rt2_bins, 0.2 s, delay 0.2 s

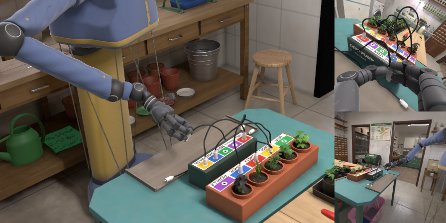R 695 -494 926, 88 -4 -48, 15 -93 35, 5, tips 0 -17 158, 15 8 161, -15 13 160. Base. Camera 1500 -1843 1878, -49 73 -47, 85 52 -7

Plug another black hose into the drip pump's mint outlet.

0 135 140 129 143 106 110 255 128 128 128 128 128 128 128 128 128 128 128 128
